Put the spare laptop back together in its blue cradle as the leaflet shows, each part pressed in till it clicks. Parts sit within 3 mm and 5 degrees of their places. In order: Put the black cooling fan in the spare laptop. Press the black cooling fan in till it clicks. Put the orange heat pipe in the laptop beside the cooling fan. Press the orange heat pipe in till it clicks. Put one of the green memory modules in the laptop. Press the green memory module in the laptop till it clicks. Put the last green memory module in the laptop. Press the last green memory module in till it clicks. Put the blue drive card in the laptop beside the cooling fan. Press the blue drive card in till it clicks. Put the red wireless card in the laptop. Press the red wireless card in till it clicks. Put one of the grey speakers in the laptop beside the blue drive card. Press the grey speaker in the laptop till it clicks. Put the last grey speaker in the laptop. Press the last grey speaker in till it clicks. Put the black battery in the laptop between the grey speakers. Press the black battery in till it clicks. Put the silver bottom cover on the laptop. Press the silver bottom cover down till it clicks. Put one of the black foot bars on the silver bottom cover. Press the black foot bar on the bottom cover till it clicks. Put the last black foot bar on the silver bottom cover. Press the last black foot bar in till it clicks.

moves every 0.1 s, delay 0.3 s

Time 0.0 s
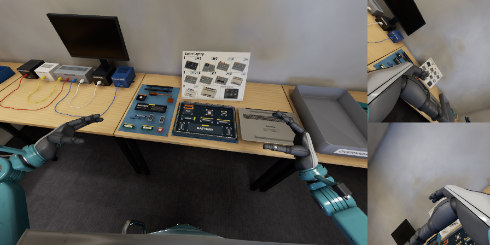C551 R566591319413485547549474583096t515488623i521606624m504606625e603594208 L428590321598486511507474404096t515512623i521394624m504394625e415610230

hold
B503501499
B511505498
B523510495
B534514493
B544517491
B551520489
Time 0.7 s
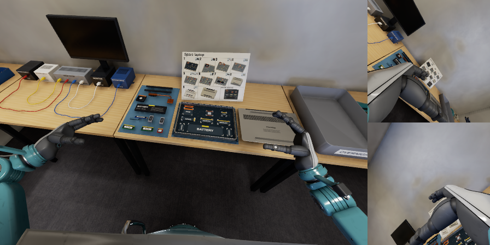C550 R565591320413485547549474583096t515488623i521606624m504606625e603594208 L428590321598486511507475404096t515512623i521394624m504394625e415611230

B556523488
B559524487
B560524487
B559523488
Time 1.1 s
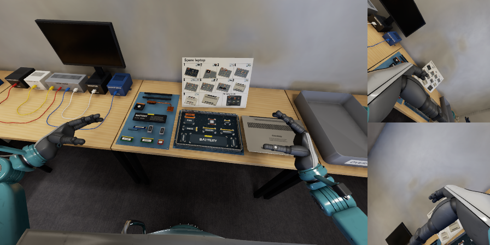C551 R565591319413485547549474583096t515488623i521606624m504606625e604594206 L428590321598486511507474404096t515512623i521394624m504394625e416611227

B554522489
B548519490
B540516491
B530512493
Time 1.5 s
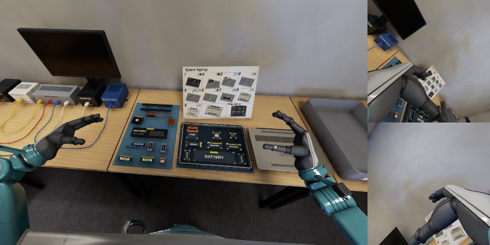C551 R566591319413485547549474583096t515488623i521606624m504606625e604594205 L428590321598486511507474404096t515512623i521394624m504394625e416610226

B519508496
B508504498
hold
hold
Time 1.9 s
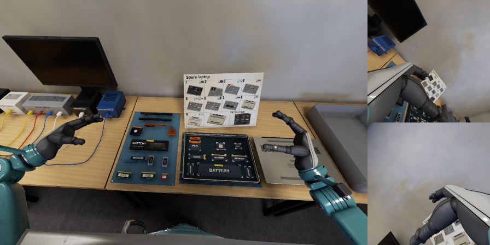C551 R566591319413485547549474583096t515488623i521606624m504606625e604594206 L428590321598486511507474404096t515512623i521394624m504394625e415610228

hold
hold
hold
hold
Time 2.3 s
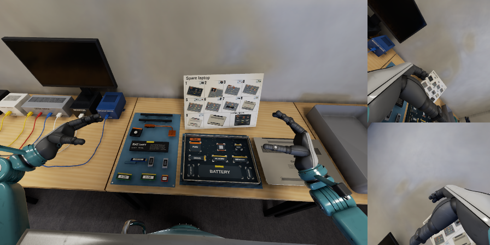C551 R565591319413485547549474583096t515488623i521606624m504606625e603594208 L428590321598486511507474404096t515512623i521394624m504394625e415610230

hold
Rt515509502i501506498m500502500
Rt545536498i502518491m500514497
Rt559566481i504527484m500523494
Rt541586461i504530477m500535485
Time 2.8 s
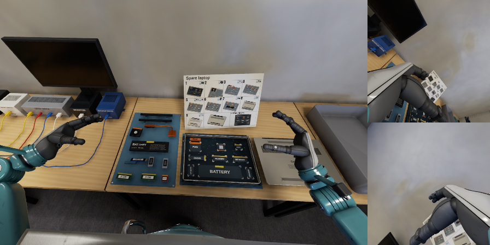C551 R565591319413485547549474583096t515488623i521606624m504606625e603594208 L428590321598486511507474404096t515512623i521394624m504394625e415610230

Rt501582454i503520483m500529484
Rt479554468i502511489m500518487
Rt480524487i501504495m500509492
Rt493503500i498493506m500498501
